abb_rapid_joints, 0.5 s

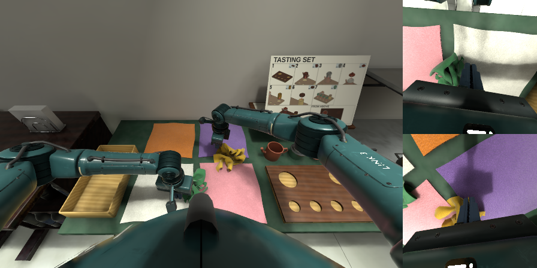R joints 73 11 -98 55 78 -68 153, 572 -78 58, 9 -1 -100, 96 -26 9, 2. L joints 62 32 -97 113 59 -80 76, 331 85 58, 0 -1 -100, 17 99 -1, 3. Torso joints 483. Base. Head 0 46. Camera 110 0 612, 70 0 -72, 0 -100 0
T_ROB_R: MoveAbsJ [72.6,10.9,-97.8,54.8,77.6,-68.0,153.0], vmax, fine, tool0;
T_ROB_R: g_MoveTo 2.0;
T_ROB_L: MoveAbsJ [61.9,32.1,-97.0,113.0,59.1,-79.8,75.6], vmax, fine, tool0;
T_ROB_L: g_MoveTo 3.0;
Set_torso [483.3];
Set_base [0.0,0.0,0.0];
Set_head [-0.1,45.8];

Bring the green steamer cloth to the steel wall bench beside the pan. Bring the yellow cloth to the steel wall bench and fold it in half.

T_ROB_R: MoveAbsJ [73.4,12.1,-97.6,57.0,77.7,-68.9,153.8], vmax, fine, tool0;
T_ROB_R: g_MoveTo 3.9;
T_ROB_L: MoveAbsJ [63.7,32.1,-97.5,113.6,60.6,-79.9,76.1], vmax, fine, tool0;
T_ROB_L: g_MoveTo 5.1;
Set_torso [482.5];
Set_base [0.0,-0.1,0.0];
Set_head [0.1,45.7];
